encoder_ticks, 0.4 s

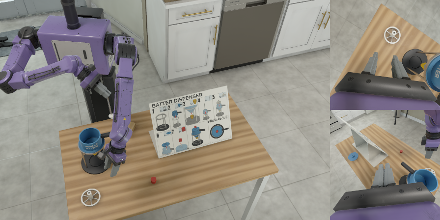R joints 78 6 105 114 37 73 6, 347 225 1095, 22 76 -62, 97 -20 10, 6. L joints 124 17 3 73 23 -45 126, 652 296 932, 28 -26 -93, -69 -72 0, 40. Torso joints 764. Base. Camera 1361 629 2132, -67 -9 -74, -13 99 0
2938,2122,3242,3343,2466,2882,2120,6,3462,2238,2080,2879,2305,1539,3485,40,764,0,0,2048

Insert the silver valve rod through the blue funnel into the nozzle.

3012,2170,3325,3219,2584,2935,2039,0,3462,2238,2080,2879,2305,1539,3485,40,764,0,0,2048
